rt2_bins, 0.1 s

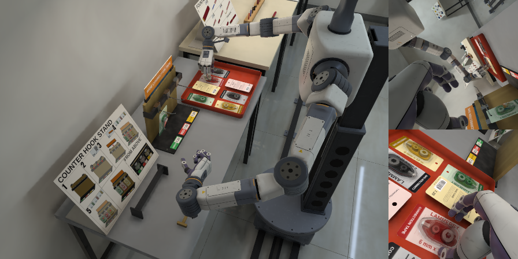R 551 -344 44, -17 2 -99, 15 99 0, 53, tips 15 12 124, 24 80 126, 6 81 125, -10 41 66, -21 39 60. L 507 396 217, 61 -77 -18, 78 62 0, 49, tips 15 -15 124, 24 -79 125, 6 -80 125, -10 -40 66, -22 -39 60. Base. Camera 343 1162 1182, 14 -68 -72, -98 -19 0

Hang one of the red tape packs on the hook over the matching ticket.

0 127 128 123 128 128 128 113 128 128 128 128 128 128 128 128 128 128 128 128 128 128 128 128 128 128 128 128 128 123 128 128 128 128 128 128 128 128 128 128 128 128 128 128 128 128 128 128
